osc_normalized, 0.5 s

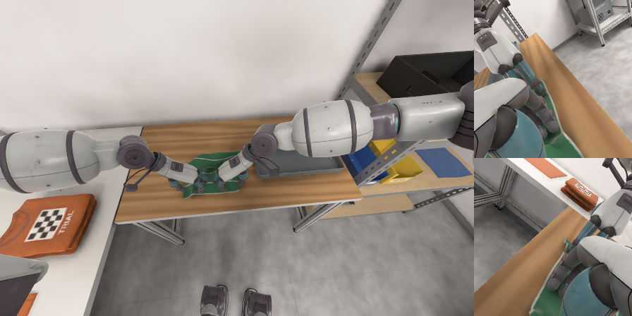R 475 67 823, 0 1 -100, -35 94 1, 44, tips 21 26 153, 30 91 154, 6 90 154. L 437 225 825, -1 -1 -100, -20 98 -1, 44, tips 21 -26 153, 30 -90 155, 6 -90 154. Camera 186 9 1433, 57 7 -82, 13 -99 0

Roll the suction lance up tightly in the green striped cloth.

[0.000, 0.001, -0.042, 0.000, 0.000, 0.000, 0.26, 0.000, 0.000, 0.000, 0.000, 0.000, 0.000, 0.000, 0.000, 0.000, 0.005, -0.034, -0.016, -0.012, -0.014, 0.001, 0.40, 0.001, -0.022, 0.000, -0.001, 0.045, -0.001, 0.002, 0.015, -0.001]
